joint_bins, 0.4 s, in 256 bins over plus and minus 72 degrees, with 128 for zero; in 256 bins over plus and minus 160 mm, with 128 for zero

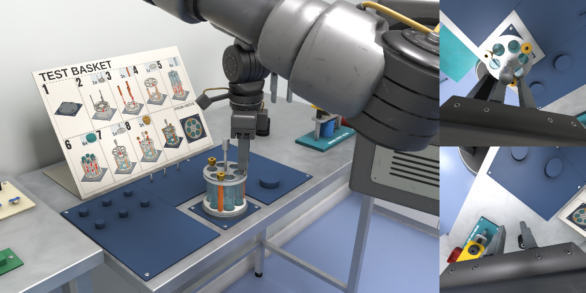R joints 123 34 -125 124 -63 14 -135, 449 -252 146, 0 0 -100, 76 65 0, 31. L joints 109 2 -110 118 -64 8 52, 393 28 92, 0 0 -100, 45 -89 0, 24. Torso joints 776. Base. Camera -13 726 492, 51 -76 -42, -83 -56 1

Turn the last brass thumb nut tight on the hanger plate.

128 128 128 128 128 128 128 72 125 129 132 127 122 128 212 55 128 128 128 128
